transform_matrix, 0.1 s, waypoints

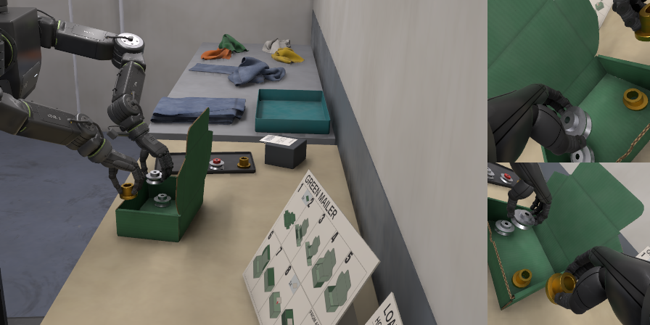R 407 -268 152, 8 3 -100, 96 26 9, 23, tips 13 21 104, 17 59 105, 3 56 106, -11 51 103, -23 52 92. L 464 -102 121, 0 0 -100, -91 42 0, 41, tips 13 -13 105, 19 -68 106, 3 -67 106, -11 -60 102, -23 -62 92. Base. Camera 584 -1754 787, 7 93 -36, 100 -7 2
right matrix: -0.258 0.962 0.084 0.407 0.966 0.257 0.025 -0.268 0.003 0.088 -0.996 0.152; gripper: 0.023; thumb: 0.013 0.021 0.104; index: 0.017 0.059 0.105; middle: 0.003 0.056 0.106; ring: -0.011 0.051 0.103; little: -0.023 0.052 0.092
left matrix: -0.425 -0.905 0.002 0.464 -0.905 0.425 0.000 -0.102 -0.001 -0.001 -1.000 0.121; gripper: 0.041; thumb: 0.013 -0.013 0.105; index: 0.019 -0.068 0.106; middle: 0.003 -0.067 0.106; ring: -0.011 -0.060 0.102; little: -0.023 -0.062 0.092
base: 0.000 0.000 0.000

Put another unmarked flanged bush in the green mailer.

right matrix: -0.270 0.958 0.091 0.407 0.963 0.269 0.033 -0.268 0.007 0.096 -0.995 0.153; gripper: 0.009; thumb: 0.015 0.049 0.093; index: 0.017 0.041 0.100; middle: 0.004 0.046 0.103
left matrix: -0.425 -0.905 0.001 0.464 -0.905 0.425 0.000 -0.102 -0.001 -0.001 -1.000 0.075; gripper: 0.027; thumb: 0.016 -0.042 0.096; index: 0.018 -0.048 0.102; middle: 0.003 -0.056 0.103
